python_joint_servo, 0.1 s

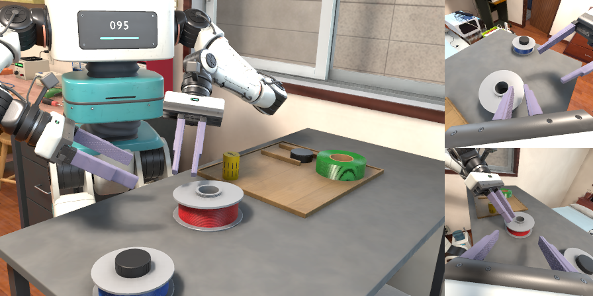R joints 46 33 -33 82 -82 74 -57, 559 -81 115, 13 86 -50, 99 -15 0, 109. L joints 50 31 -54 116 -143 79 45, 538 43 91, 59 -35 -73, -39 -91 11, 27. Torso joints 297. Base. Camera 1381 -262 443, -86 40 -32, 41 91 4
right.servo_j([0.806, 0.578, -0.569, 1.432, -1.426, 1.293, -0.989])
right.gripper.move(0.109)
left.servo_j([0.875, 0.534, -0.948, 2.030, -2.493, 1.377, 0.787])
left.gripper.move(0.027)
torso.move(0.297)
base.move(0.000, 0.000, 0.000)

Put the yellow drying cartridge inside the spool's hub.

right.servo_j([0.807, 0.578, -0.569, 1.432, -1.426, 1.294, -0.987])
left.servo_j([0.946, 0.505, -0.979, 2.048, -2.399, 1.560, 0.794])
left.gripper.move(0.020)
